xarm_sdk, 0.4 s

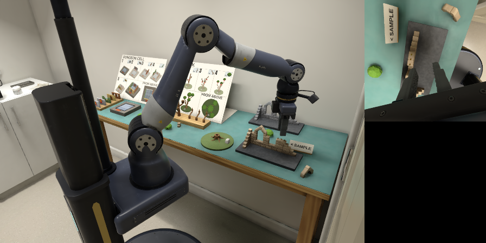R 502 -240 131, 0 0 -100, -74 -67 0, 30. Base. Camera -256 -647 598, 53 72 -46, 78 -62 -7
arm.set_servo_cartesian([501.6, -240.4, 131.3, -179.8, 0.2, -48.1])
arm.set_gripper_position(234)
base.move(0.0, 0.0, 0.0)

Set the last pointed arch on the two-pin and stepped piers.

arm.set_servo_cartesian([490.4, -324.0, 94.7, -180.0, 0.2, -22.9])
